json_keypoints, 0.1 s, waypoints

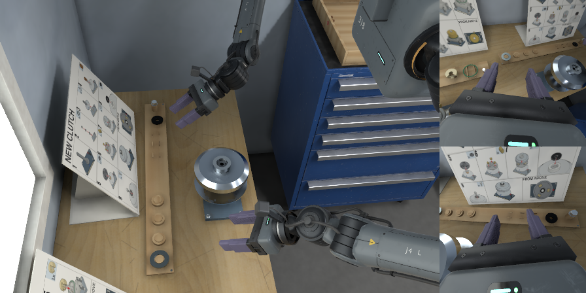R 528 -164 137, 80 19 -56, 24 -97 0, 58. L 424 287 214, 75 -33 -57, -41 -91 0, 60. Base. Camera 526 782 1073, -9 -65 -75, -99 10 3
{"right": {"points": [431.6, -187.0, 204.7, 518.9, -126.0, 137.2, 537.2, -201.3, 137.3]}, "left": {"points": [333.8, 326.4, 283.1, 407.3, 250.0, 214.1, 440.0, 323.0, 214.5]}, "base": [0.0, 0.0, 0.000]}

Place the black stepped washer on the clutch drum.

{"right": {"points": [442.3, -203.8, 190.4, 533.1, -147.3, 123.6, 547.7, -223.5, 124.1]}, "left": {"points": [333.4, 325.9, 283.4, 407.0, 249.6, 214.4, 439.6, 322.5, 214.8]}, "base": [0.1, 0.1, 0.001]}
